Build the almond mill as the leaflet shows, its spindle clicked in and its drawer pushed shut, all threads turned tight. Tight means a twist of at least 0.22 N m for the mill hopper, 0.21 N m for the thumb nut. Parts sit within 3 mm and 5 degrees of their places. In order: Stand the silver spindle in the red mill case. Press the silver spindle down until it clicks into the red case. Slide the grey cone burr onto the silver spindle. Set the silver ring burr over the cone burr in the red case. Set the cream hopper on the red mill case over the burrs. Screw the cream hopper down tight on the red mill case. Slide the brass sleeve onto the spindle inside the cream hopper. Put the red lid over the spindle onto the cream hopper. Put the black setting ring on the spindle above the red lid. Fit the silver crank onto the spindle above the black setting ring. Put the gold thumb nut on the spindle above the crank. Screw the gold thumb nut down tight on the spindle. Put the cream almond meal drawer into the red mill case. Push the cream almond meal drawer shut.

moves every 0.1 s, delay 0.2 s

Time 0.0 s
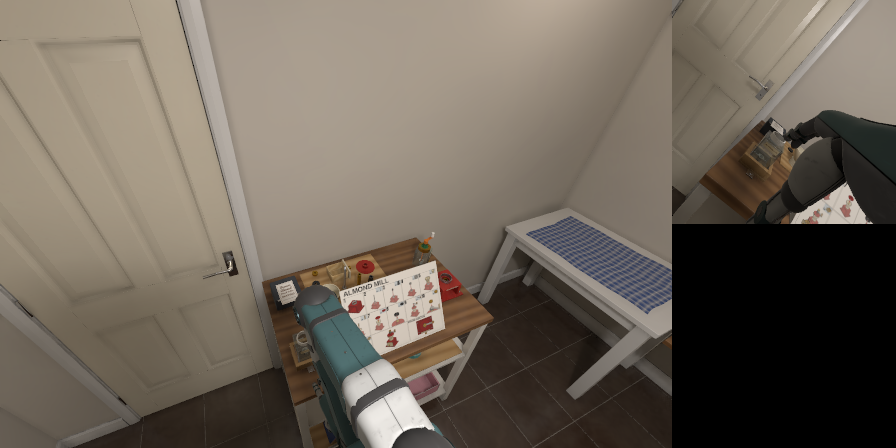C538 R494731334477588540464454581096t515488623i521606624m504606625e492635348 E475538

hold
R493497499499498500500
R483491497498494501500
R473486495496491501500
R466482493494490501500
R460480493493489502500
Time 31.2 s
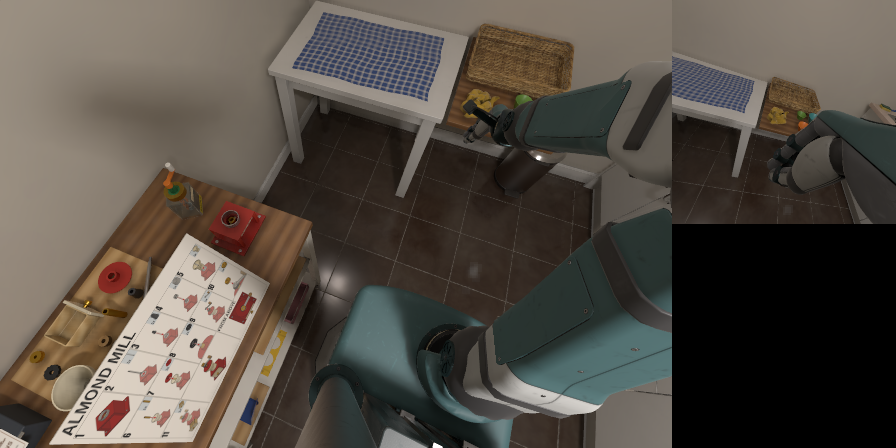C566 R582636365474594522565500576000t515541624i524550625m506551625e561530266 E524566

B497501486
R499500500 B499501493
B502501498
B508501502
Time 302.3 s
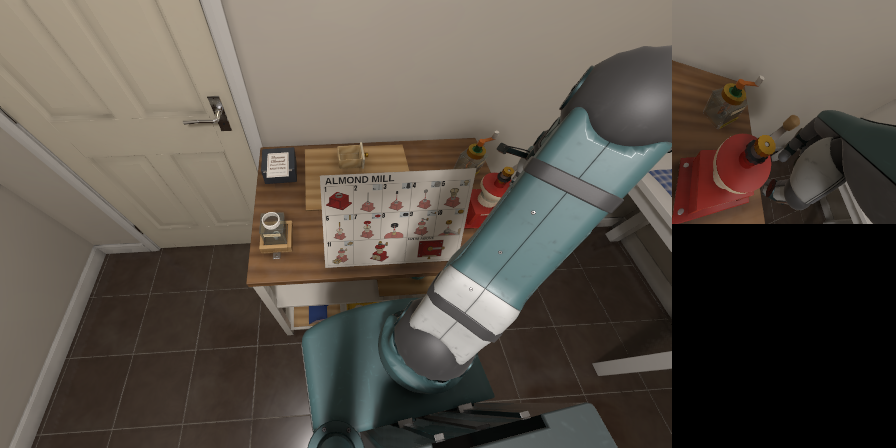C558 R628653380503600498561500579021t515523624i515574625m506544574e569543305 E488558

R497497509492480490500
R496501510492480490500
R496502510492480489500
R496502509492480489500
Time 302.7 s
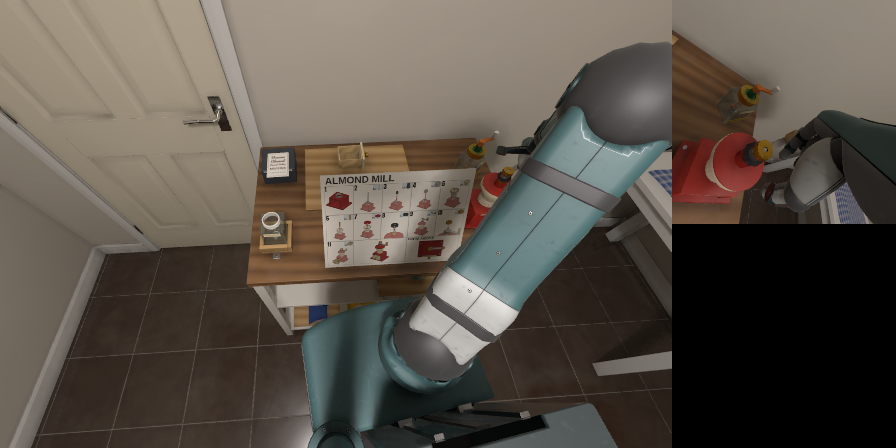C558 R628651383520597490536503593022t515521624i515573625m506543574e568543306 E488558

R496502509493480489500
R496503510493480489500
R496504510493480489500
R496509508494483491500
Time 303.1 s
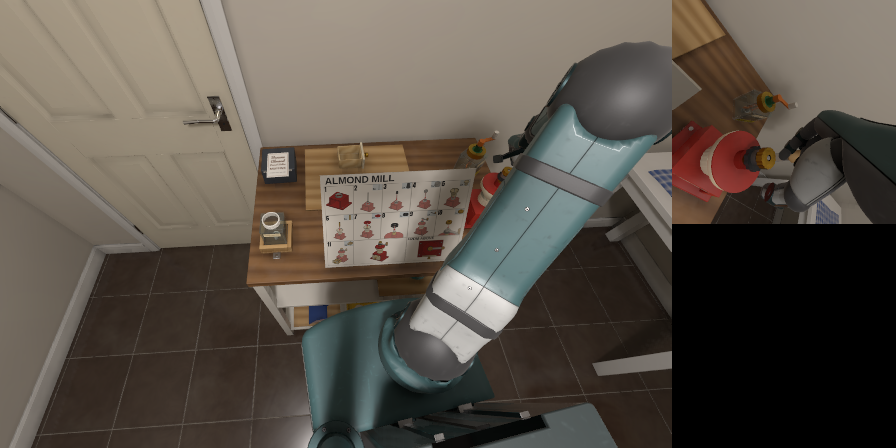C558 R627651387537592488511509599022t515521624i515573625m506543574e568544308 E488558

R497513506496488493500
R499514503498494496500
R499512501499498499500
R499507500
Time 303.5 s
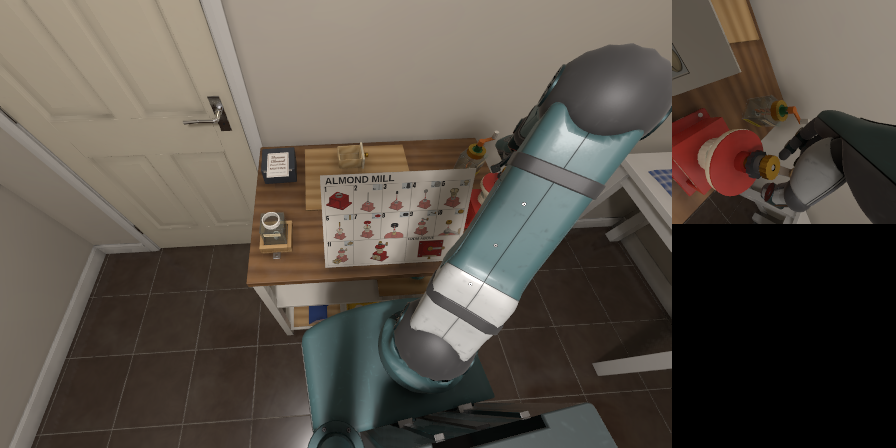C558 R627656390551585490490517598022t515521624i515573625m506543574e569546312 E488558

hold
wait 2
Rt500505500i500496500
hold
Rt500505500i500496500
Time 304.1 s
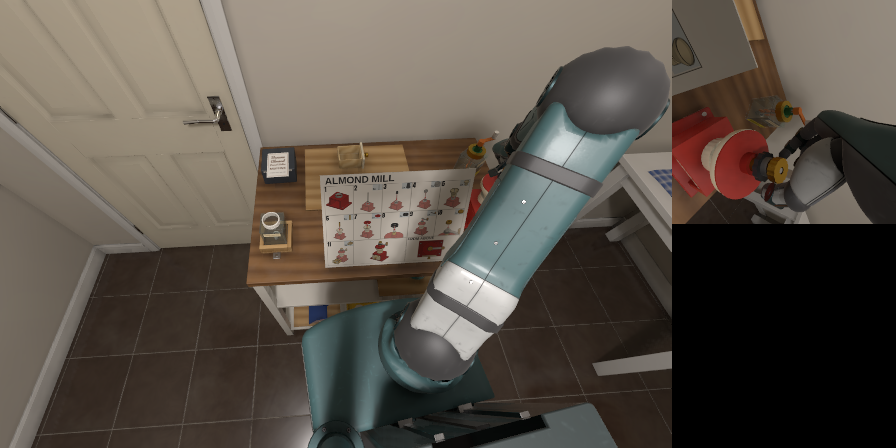C558 R626658390551585490490518598022t515521624i515573625m506543574e569547313 E488558

Rt500504500i500496500
Rt500504500i499500500
Rt500499500i500499500
Rt501506498i501492498m500500499
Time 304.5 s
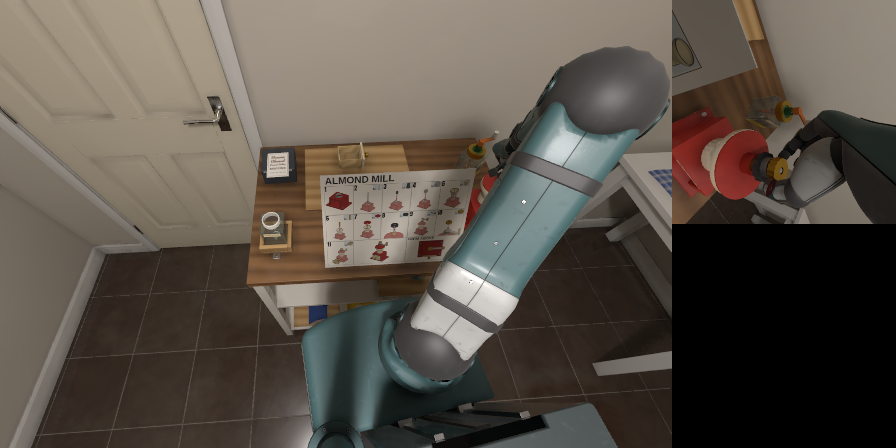C558 R626658390551585490490518598015t515527624i515570626m506543574e569547313 E488558

Rt501514496i502484496m500500497
Rt502520494i503479494
Rm500500497
R500500500500502501500t501519494m500500497
R501500500500504504500m500500497
R501499501499508507500m500500497
R502499501499513511500m500500497
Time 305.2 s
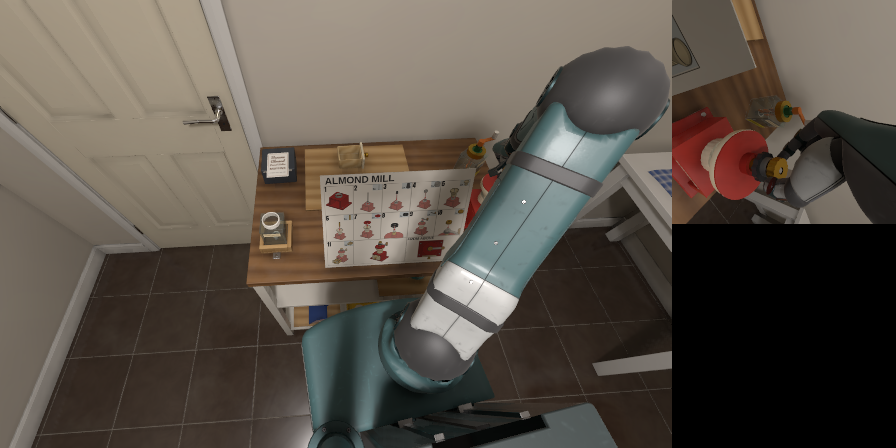C558 R626658390550586489491517598012t516528624i516567625m506544570e569547314 E488558

R503499501500517513500
R504499501501520514500m500500497
R504499500502522514500
R504499500503523513500t504520494m501500497
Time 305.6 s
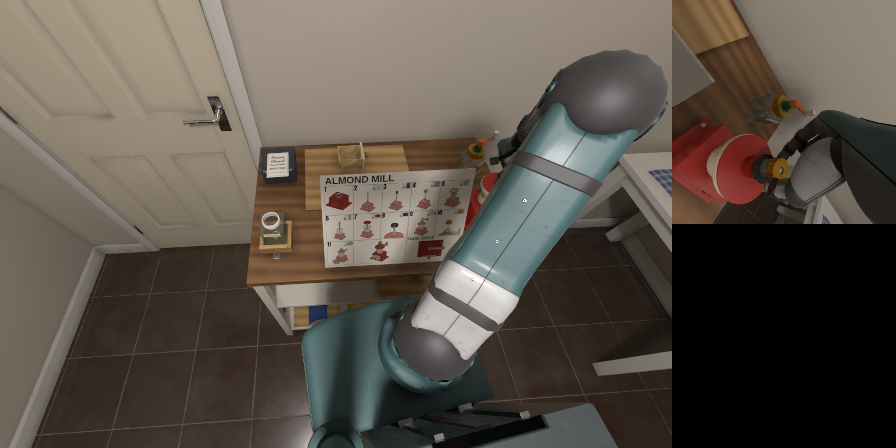C558 R627658390531593481510517598012t514528624i516567625m506544566e571549315 E488558

R504499499504525513500
R504499499505527513500m500501498
R504500498506528512500
R504499497508529511500
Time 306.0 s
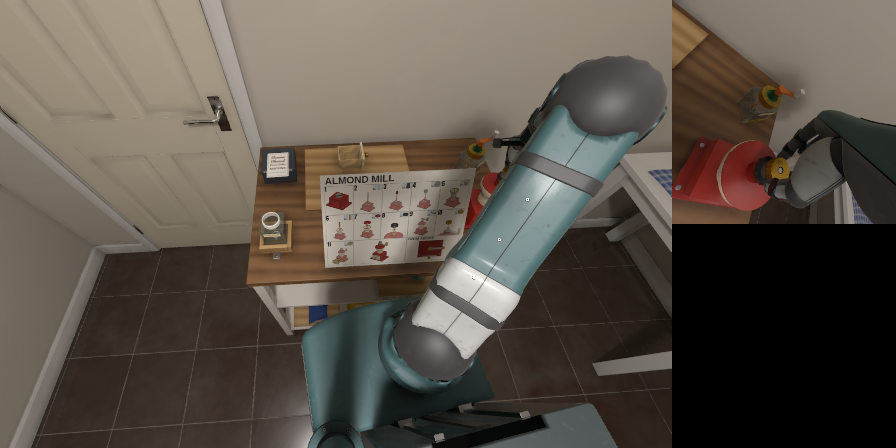C558 R627658390504598479541517590012t514528624i516567625m507544563e573551315 E488558

R503500497509529511500
R503500497509527510500
R503500497509523508500
R502500497507517505500
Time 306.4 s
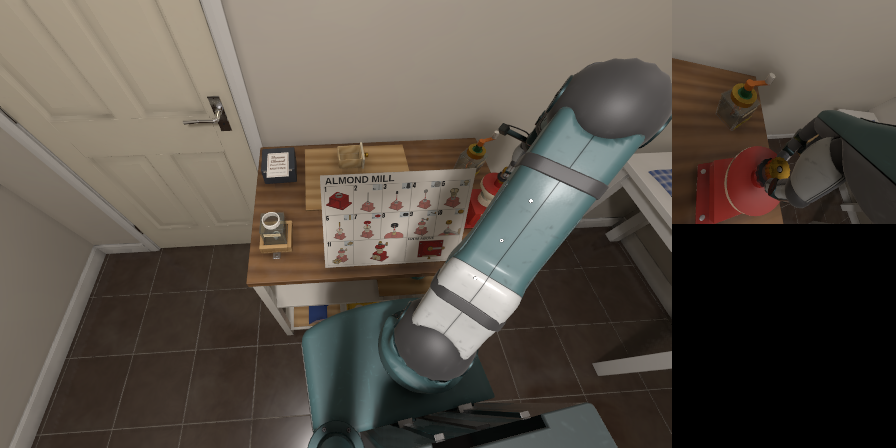C558 R627658390481598495573517567012t513528624i517567625m506545562e574550314 E488558

R502500498504510503500t506520494
hold
hold
R501500499500501500500t505515496i500487496
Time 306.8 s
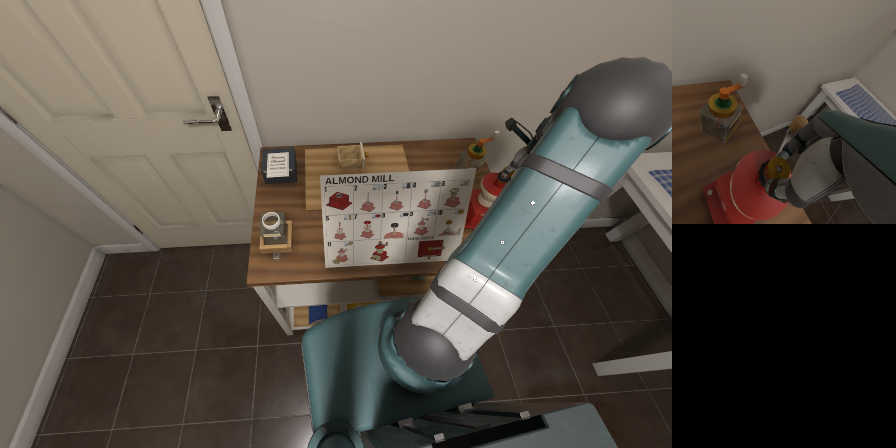C558 R628658390475596509584517551012t513528624i517567625m506545562e574549313 E488558

Rt502505499i500495499
Rt499499500i500501500
Rt500497500i501503500
hold
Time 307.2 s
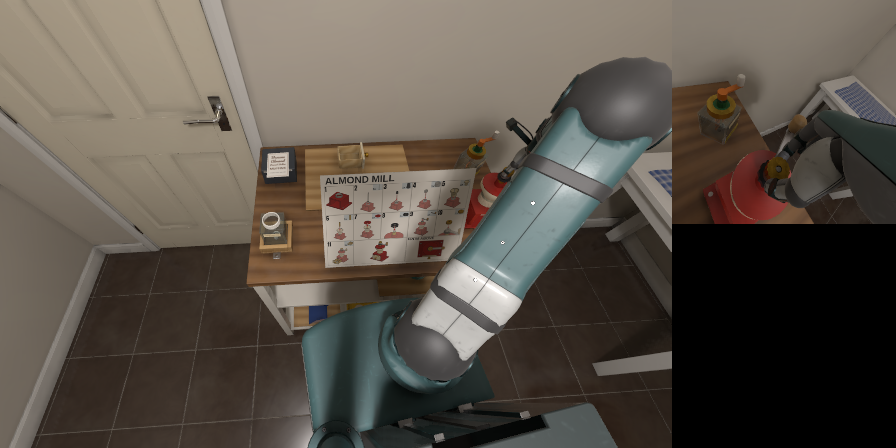C558 R628658390475596509584517551013t514528624i516567625m506545562e574549313 E488558

Ri500502500
R500498500t500499500i500501500
R499493500t500498500i499500500m500499502
R499488500t501498500m500499505
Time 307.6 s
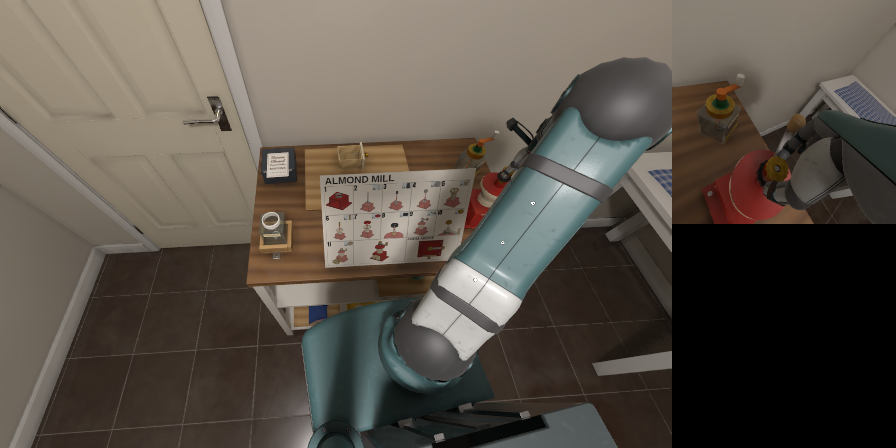C558 R628658390475596509585517551017t513525624i517570625m506545562e574549313 E488558

R500484500t501498500i499500500m500498507
R500483500i499501500m500499507
R500488500t501499500m500500506
Rm500501505
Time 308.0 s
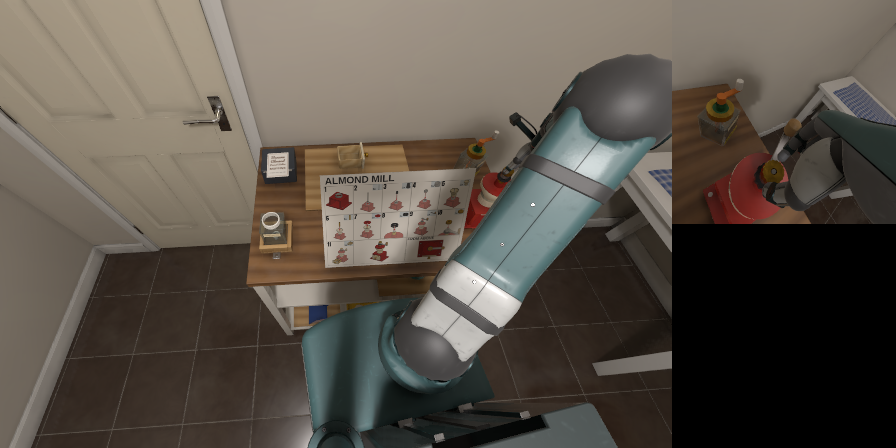C558 R628653390475596509585517551019t514523624i516570625m506543567e573547311 E488558

Rm500500502
Rm500501502
R500501500499498499500t500499500i499501500
R499502501498490495500
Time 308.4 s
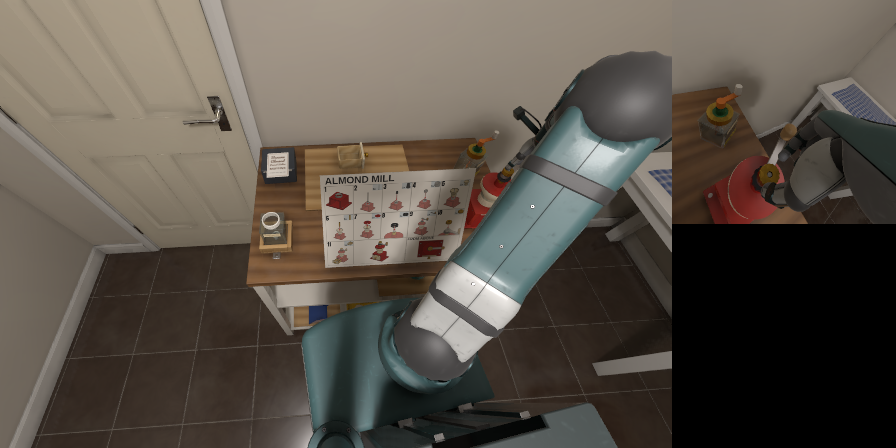C558 R628650390475596509585517551020t515522624i515571625m506543573e572546310 E488558

R498503503496482491500i500501500
R498504503495479489500
R498504502494478489500
R497503502494478489500
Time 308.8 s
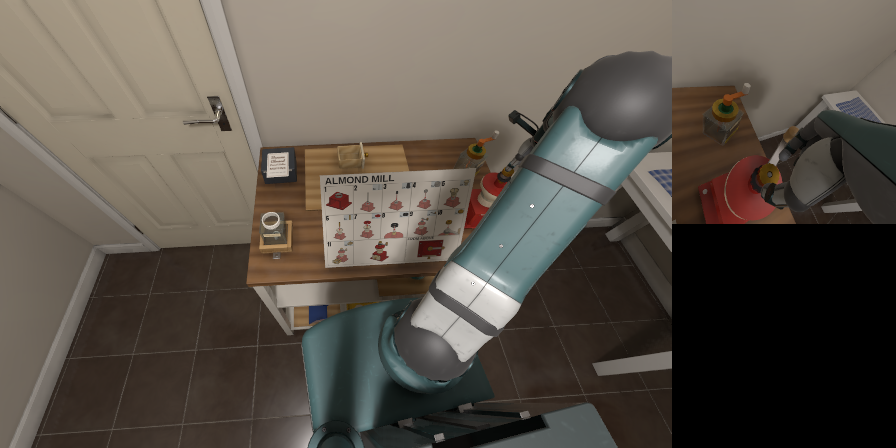C558 R628651390483599501575512565021t515521624i515572625m506544574e572547311 E488558

R497503502495478488500
R497503501495479488500
R497503501495479488500
R497503501494479488500
